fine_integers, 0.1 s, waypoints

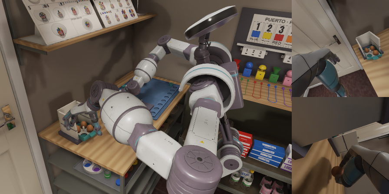R 708 -97 59, 66 -6 -75, 36 90 25, 17, tips 23 33 153, 23 85 154, 9 56 78. L 547 417 304, 1 0 -100, -100 -1 -1, 119, tips 22 14 152, 30 -130 154, 6 -130 154. Base. Camera 94 1073 931, 23 -83 -51, -95 -29 5
70798,-9651,5868,5721,23508,1378,1678,2275,3317,15282,2265,8464,15397,899,5605,7846,54709,41730,30440,-22218,22086,-100,11900,2152,1356,15193,2992,-12965,15358,582,-13018,15446,0,0,0

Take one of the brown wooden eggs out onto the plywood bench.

70810,-9688,4642,5724,23516,1377,154,2361,4185,15096,2346,7683,15222,902,5608,7837,54788,41651,30382,-22218,22214,0,11900,2152,1356,15193,2992,-12965,15358,582,-13018,15446,5,19,0
